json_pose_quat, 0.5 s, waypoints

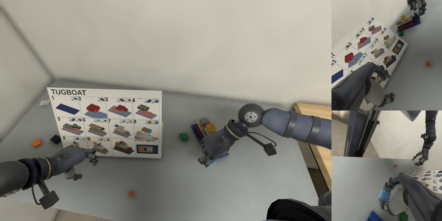R 307 -204 93, -1 3 -100, -35 94 3, 26, tips 15 26 124, 23 67 125, 7 67 125, -10 42 57, -22 42 51. L 328 242 112, 0 0 -100, -76 64 0, 42, tips 15 -18 124, 24 -75 125, 6 -75 125, -10 -40 66, -21 -39 60. Base. Camera 124 -10 666, 60 -8 -79, -13 -99 0
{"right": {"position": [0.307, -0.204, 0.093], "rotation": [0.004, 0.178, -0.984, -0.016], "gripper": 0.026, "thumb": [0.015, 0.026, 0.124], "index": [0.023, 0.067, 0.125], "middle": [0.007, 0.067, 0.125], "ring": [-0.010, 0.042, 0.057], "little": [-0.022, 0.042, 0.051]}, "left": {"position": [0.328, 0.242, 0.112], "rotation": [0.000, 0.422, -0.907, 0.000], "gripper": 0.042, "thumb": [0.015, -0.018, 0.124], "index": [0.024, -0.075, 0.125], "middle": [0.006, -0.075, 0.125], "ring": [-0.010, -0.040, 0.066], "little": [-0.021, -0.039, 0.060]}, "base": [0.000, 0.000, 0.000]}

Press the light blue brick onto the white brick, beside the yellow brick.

{"right": {"position": [0.397, -0.250, 0.126], "rotation": [0.008, 0.119, -0.993, -0.015], "gripper": 0.011, "thumb": [0.018, 0.053, 0.114], "index": [0.021, 0.052, 0.121], "middle": [0.006, 0.053, 0.120], "ring": [-0.010, 0.042, 0.056], "little": [-0.021, 0.042, 0.051]}, "left": {"index": [0.024, -0.074, 0.125], "middle": [0.006, -0.076, 0.125], "little": [-0.022, -0.039, 0.059]}}
